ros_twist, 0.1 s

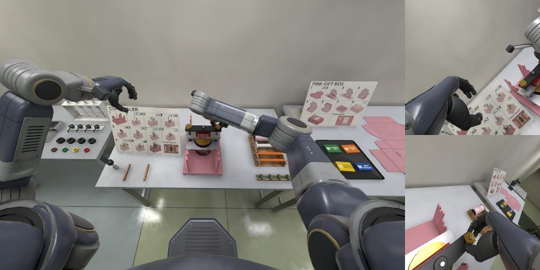R 567 -78 994, 5 3 -100, 47 -89 0, 19, tips 14 30 124, 24 65 125, 6 62 124, -10 43 56, -22 42 51. L 503 270 1193, 25 -7 -97, -93 25 -26, 42, tips 16 -18 124, 24 -75 125, 6 -76 125, -10 -40 66, -21 -39 60. Base. Head 0 52. Camera 109 2 1509, 61 0 -79, 0 -100 0

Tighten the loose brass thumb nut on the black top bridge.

right_twist: {linear: {x: 0.000, y: 0.000, z: 0.000}, angular: {x: 0.00, y: 0.00, z: 0.00}}
right_gripper: {position: 0.004}
right_thumb: {thumb_x: -0.035, thumb_y: -0.153, thumb_z: 0.083}
right_index: {index_x: 0.016, index_y: 0.080, index_z: 0.039}
right_middle: {middle_x: 0.003, middle_y: 0.060, middle_z: 0.032}
right_ring: {ring_x: 0.000, ring_y: 0.000, ring_z: 0.000}
right_little: {little_x: 0.000, little_y: 0.000, little_z: 0.000}
left_twist: {linear: {x: 0.000, y: 0.000, z: 0.000}, angular: {x: 0.00, y: 0.00, z: 0.00}}
left_gripper: {position: 0.042}
left_thumb: {thumb_x: 0.000, thumb_y: 0.000, thumb_z: 0.000}
left_index: {index_x: 0.000, index_y: 0.000, index_z: 0.000}
left_middle: {middle_x: 0.000, middle_y: 0.000, middle_z: 0.000}
left_ring: {ring_x: 0.000, ring_y: 0.000, ring_z: 0.000}
left_little: {little_x: 0.000, little_y: 0.000, little_z: 0.000}
cmd_vel: {linear: {x: 0.000, y: 0.000}, angular: {z: 0.00}}
head: {pan: 0.00, tilt: 0.00}
